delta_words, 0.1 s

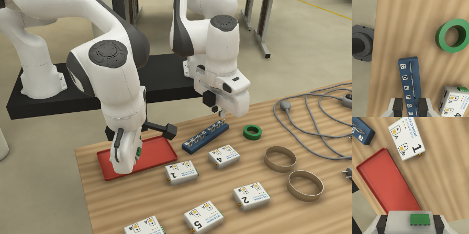R -94 494 540, 8 98 18, -9 19 -98, 55. L 139 524 749, 5 100 3, 60 -1 -80, 20. Camera 610, 1 59 81, 100 -1 0

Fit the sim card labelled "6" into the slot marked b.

R right 9 up 8 away 10 tipaway 7 cw 10 close 10 L right 4 down 8 near 1 ccw 5
